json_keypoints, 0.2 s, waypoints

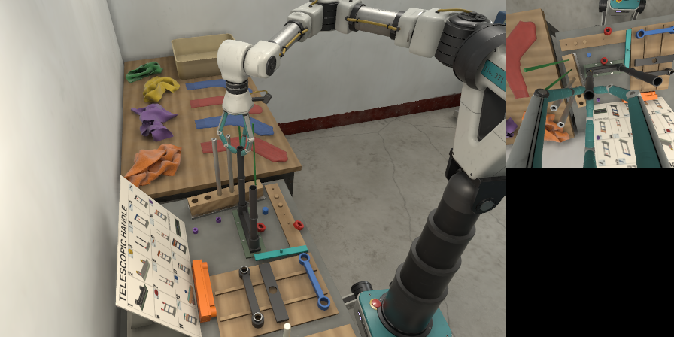R 578 -255 298, 0 0 -100, 48 88 0, 17, tips 0 -16 199, 12 7 198, -12 7 198. Base. Camera 610 594 951, -6 -76 -65, -100 10 -2
{"arm": {"points": [577.1, -255.1, 417.9, 568.8, -271.4, 297.9, 586.3, -239.1, 297.9], "thumb": [0.0, -16.5, 198.5], "index": [12.4, 6.8, 198.4], "middle": [-11.9, 7.0, 198.3]}, "base": [0.0, 0.0, 0.000]}

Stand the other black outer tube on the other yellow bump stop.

{"arm": {"points": [576.7, -254.8, 414.3, 572.0, -264.5, 294.3, 582.4, -245.4, 294.3], "thumb": [0.0, -7.4, 195.4], "index": [1.4, 0.7, 194.4], "middle": [-1.9, 0.0, 194.3]}, "base": [-0.1, 0.1, 0.000]}
